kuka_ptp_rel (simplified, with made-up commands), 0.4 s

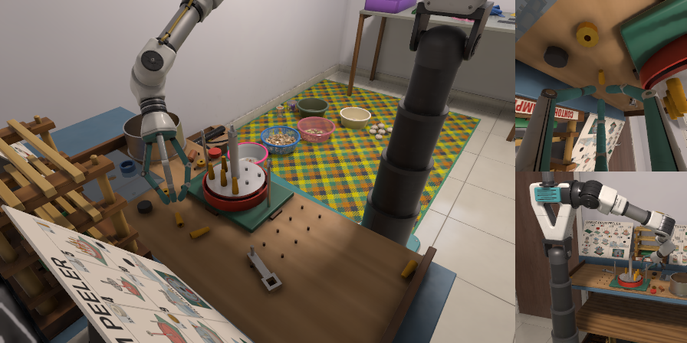R joints 38 60 -65 75 121 -41 -138, 573 -347 71, 35 61 -71, -57 74 35, 21, tips 0 -17 200, 14 8 199, -15 9 200. Torso joints 540. Base. Camera 866 172 567, -60 -53 -60, -65 76 -2

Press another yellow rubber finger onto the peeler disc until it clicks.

PTP_REL {A1 0.01, A2 -1.39, A3 0.46, A4 -2.01, A5 0.18, A6 -1.55, A7 -1.83}
GRIP(21.6)
